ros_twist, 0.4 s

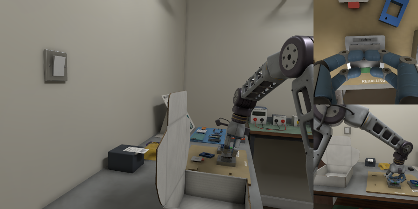R 567 -494 48, 21 -2 -98, 0 -100 2, 0, tips 18 -10 128, 18 6 128, -18 15 131, -18 -17 131. Camera 556 549 360, 31 -95 -10, -95 -31 2

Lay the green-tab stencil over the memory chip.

twist: {linear: {x: 0.000, y: -0.003, z: -0.018}, angular: {x: 0.00, y: 0.00, z: 0.00}}
gripper: {position: 0.000}
thumb: {thumb_x: 0.000, thumb_y: 0.000, thumb_z: 0.000}
index: {index_x: 0.000, index_y: 0.000, index_z: 0.000}
middle: {middle_x: 0.000, middle_y: 0.000, middle_z: 0.000}
ring: {ring_x: 0.000, ring_y: 0.000, ring_z: 0.000}
